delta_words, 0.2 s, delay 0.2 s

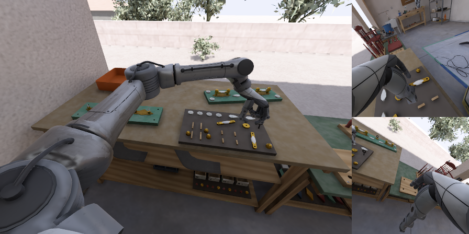R 612 228 82, 0 100 0, 49 0 87, 104, tips 9 -10 133, 25 112 135, 7 113 135, -11 113 131. L 311 385 437, -6 96 -27, -98 0 22, 13, tips 16 -30 122, 18 -71 123, 7 -47 80, -11 -43 71. Base. Head 29 39. Camera 482, 0 63 78, 100 0 0

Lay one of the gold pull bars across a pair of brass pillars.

R right 0 L right 31 down 29 near 12 tipnear 1 cw 4 open 1t500500500i500500500m500500500r500500500 E499500
